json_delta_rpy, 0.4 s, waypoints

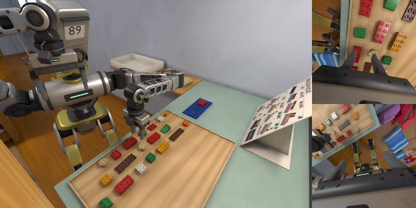R 271 -45 319, 0 0 -100, 0 -100 0, 110. L 341 164 73, 0 1 -100, 96 28 0, 46. Base. Camera 793 -50 563, -69 47 -56, 56 83 1

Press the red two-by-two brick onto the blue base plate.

{"right": {"position": {"x": 0.0, "y": -0.2, "z": -0.2}, "rotation": {"roll": 0.1, "pitch": 0.0, "yaw": 0.0}}, "left": {"position": {"x": 15.8, "y": -116.4, "z": -14.9}, "rotation": {"roll": -0.3, "pitch": -0.2, "yaw": 0.6}}, "base": {"forward": -0.2, "left": -0.1, "turn_left": 0.0}}
